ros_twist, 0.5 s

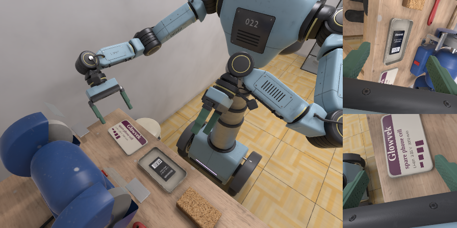R 580 -227 933, 7 71 -70, 99 -10 0, 104. L 482 86 1012, 70 1 -71, 71 -1 70, 89. Camera 801 252 1448, -51 -46 -73, -68 74 1

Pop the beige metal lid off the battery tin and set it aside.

right_twist: {linear: {x: -0.121, y: -0.041, z: 0.127}, angular: {x: -0.01, y: -0.01, z: -0.01}}
right_gripper: {position: 0.108}
left_twist: {linear: {x: 0.000, y: 0.000, z: 0.000}, angular: {x: 0.00, y: 0.00, z: 0.00}}
left_gripper: {position: 0.089}
